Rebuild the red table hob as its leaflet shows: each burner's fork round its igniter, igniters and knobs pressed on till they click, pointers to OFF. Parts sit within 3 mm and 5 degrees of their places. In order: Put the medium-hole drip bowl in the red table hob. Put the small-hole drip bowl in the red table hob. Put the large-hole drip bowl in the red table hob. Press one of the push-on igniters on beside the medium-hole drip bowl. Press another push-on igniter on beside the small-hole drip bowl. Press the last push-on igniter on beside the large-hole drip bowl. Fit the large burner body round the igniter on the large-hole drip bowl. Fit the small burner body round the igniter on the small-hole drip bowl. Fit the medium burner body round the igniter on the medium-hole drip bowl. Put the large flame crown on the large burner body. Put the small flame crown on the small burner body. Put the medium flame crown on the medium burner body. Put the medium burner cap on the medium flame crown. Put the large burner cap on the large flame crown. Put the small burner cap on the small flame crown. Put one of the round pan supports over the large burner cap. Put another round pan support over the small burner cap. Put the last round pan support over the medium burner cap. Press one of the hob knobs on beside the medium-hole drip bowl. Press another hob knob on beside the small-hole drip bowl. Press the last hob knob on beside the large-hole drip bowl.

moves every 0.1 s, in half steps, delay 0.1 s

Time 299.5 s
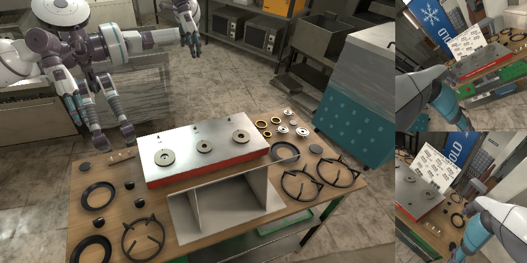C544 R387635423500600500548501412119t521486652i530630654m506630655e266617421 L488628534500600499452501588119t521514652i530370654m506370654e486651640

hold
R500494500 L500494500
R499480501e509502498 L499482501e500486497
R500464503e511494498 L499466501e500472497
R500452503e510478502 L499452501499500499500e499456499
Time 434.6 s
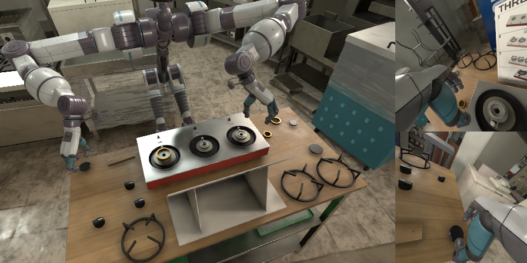C544 R373694404500600499482499402032t524522636i524594637m508554593e291621506 L569667443500600500407500536068t521487653i533398655m510398655e611586545

L570578528e526546546
L554588521e520544531
L533582513e512538513
L517566506497500500500e506528503
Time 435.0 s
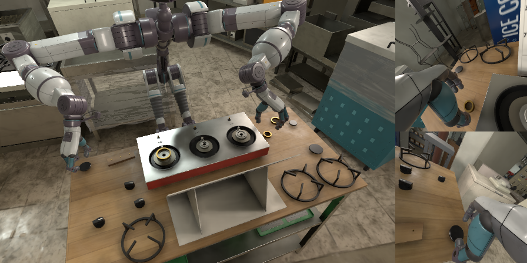C544 R373694404500600499482499402032t524522636i524594637m508554593e291621506 L583684449500600500407500536068t521486653i533398655m510398655e616595552

L504536502
hold
hold
L500500500
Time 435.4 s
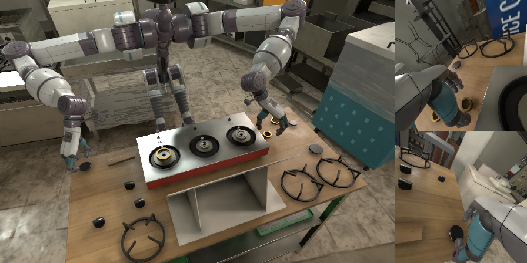C544 R373694404500600499482499402032t524522636i524594637m508554593e291622506 L584690449500600499407500536068t521486653i533398655m510398655e616597552

Lt500498500i500502500m499502500
L500512500t500495500i500505500m499505500
L500522500m500505500e504526499
L501528501t500496500i500505500m500505500e506536500
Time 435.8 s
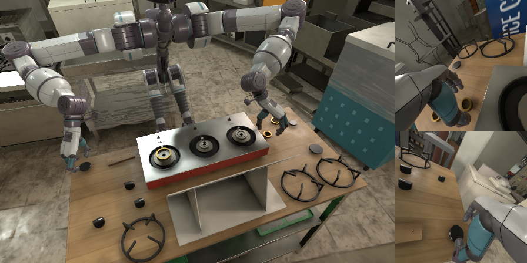C544 R373694404500600499482499402032t524522636i524594637m508554593e291622506 L584692449500600499407500536062t521484653i533401655m509401655e616599552

L501528501t500496500i500504500e503528497
L501524501t500499500i500501500m500501500
L499514499t500495499i500503499m500503499
L500508500t500498500i500501500m500501500
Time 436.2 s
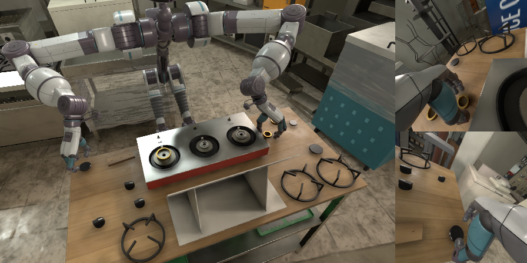C544 R373694404500600499482499402032t524522636i524594637m508554593e291621506 L584697449500600499407500536055t521480653i533405655m509405655e617603552

Lt500497500i500502500m500502500
Lt501493500i500503500m500503500
L500504500t501491499
Li500504499m500504499
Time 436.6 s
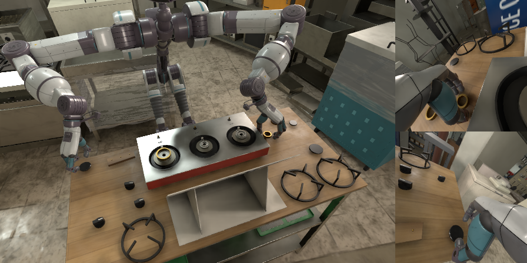C544 R373694404500600499482499402032t524522636i524594637m508554593e291621506 L584697450500600499407500536048t521476653i533408654m509408654e617604552

Lt501490499i500506500m500506499
Lt500492499i500506500
Lt500492499i500505500m500504500
Lt500493499i500506499m500505499
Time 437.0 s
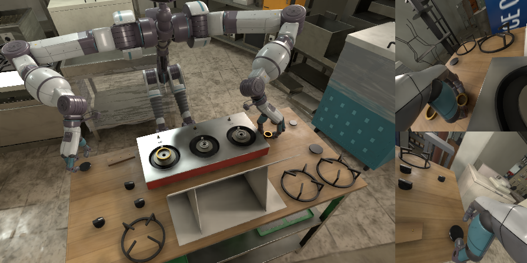C544 R373694404500600499482499402032t524522636i524594637m508554593e291621506 L584698449500600499407500536034t522468652i533413654m509414653e617604552

hold
Lt500492498m500505499
L500500500i499505499m500505499
L500484500i499506499
L499464499t501492499
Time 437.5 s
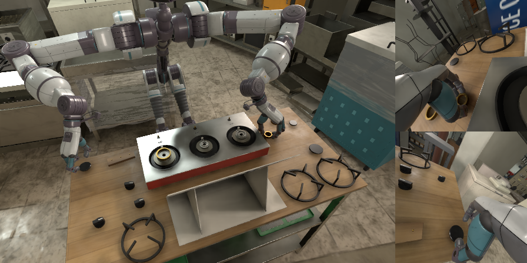C544 R373695404500600499482499402032t524522636i524594637m508554593e291621506 L584697450500600499407500536032t522468652i534415654m509415654e617603552

L490438495
L479422492e492462494
L461414484t501490498m500505499
L443416476
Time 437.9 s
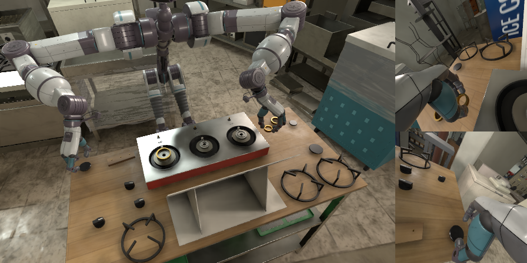C544 R373694404500600499482499402032t524522636i524594637m508554593e291621506 L580681448500600498407501536032t522468653i534416654m509416654e616597551

L429428470
L422438466e469460436
L417450463e459462423
L410458461500500500500e455462422
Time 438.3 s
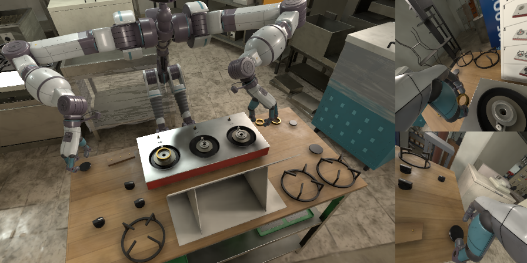C544 R373694404499600499482499402032t524522636i524594637m508554593e291621506 L564668441500600499407501536032t522468653i534416654m509416654e610589539

L407466461e454472420
L405472459e451478420
L405480459500500500500e442478417
L403488459e438480418
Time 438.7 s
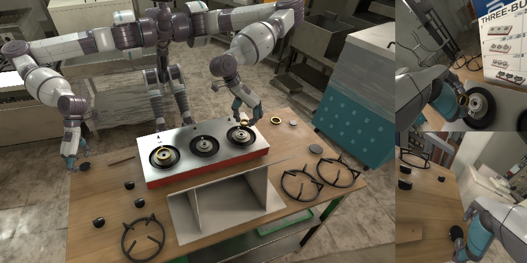C544 R373694404499600499482499402032t524522636i524594637m508554593e291621506 L544662432500600498407501536032t522468653i534416654m509416654e599584522

L404492458e434486420
L401496458e434492422
L403502459499500501500e434502425
L405510459e429506426
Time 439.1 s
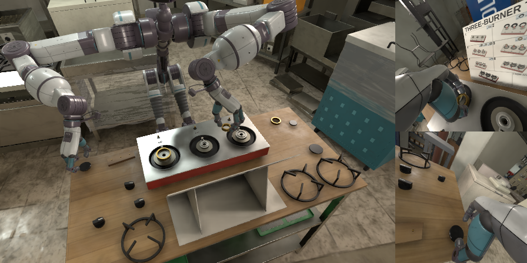C544 R373694404499600499482499402032t524522636i524594637m508554593e291621506 L523661423500600498407501536032t522468653i534416654m509416654e585582505

L410524461e432512432
L418532464497502500500e436516439
L442540475e452524454
L468536486e471520472
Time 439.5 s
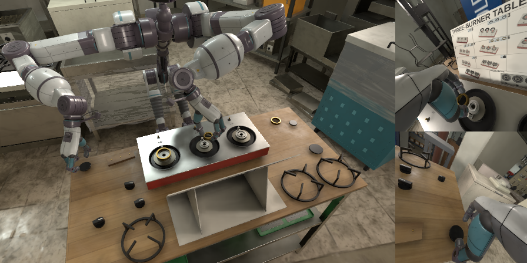C544 R373695404500600499482499402032t524522636i524594637m508554593e291621506 L506667416500600497407501536032t522468653i534416654m509416654e571585492

L487524495
hold
hold
hold
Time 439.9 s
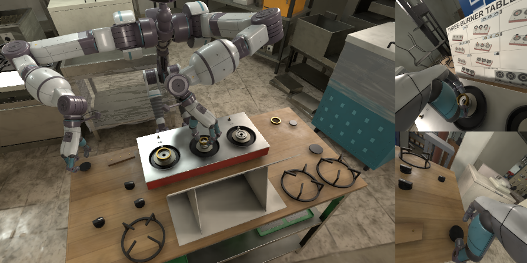C544 R373694404499600499482499402032t524522636i524594637m508554593e291621506 L505671415500600497407501536032t522468653i534416654m509416654e570587490

L500502500
L503506500
L503510500
L503512500
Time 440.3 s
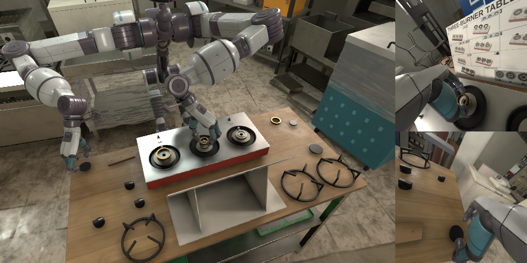C544 R373695404500600499482499402032t524522636i524594637m508554593e291621506 L505672415500600497407501536032t522468653i534416654m509416654e570588490

L500514500t502489498
L500514500
hold
L500504500
